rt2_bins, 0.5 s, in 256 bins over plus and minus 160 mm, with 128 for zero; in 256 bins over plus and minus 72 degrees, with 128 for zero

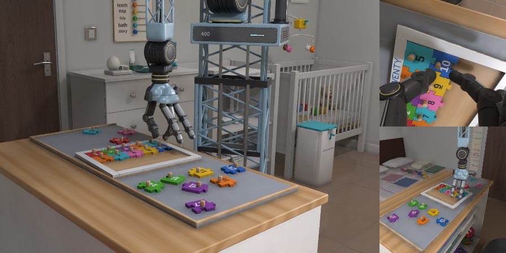R 507 -117 75, 0 1 -100, 33 94 1, 21, tips 0 -23 176, 30 113 167, 0 21 178, -30 109 169. Base. Camera 1973 451 480, -93 -29 -24, -30 95 1

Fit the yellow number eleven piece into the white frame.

0 190 191 139 127 128 173 218 128 128 128 128 132 124 128 128 128 128 136 122 128 128 128
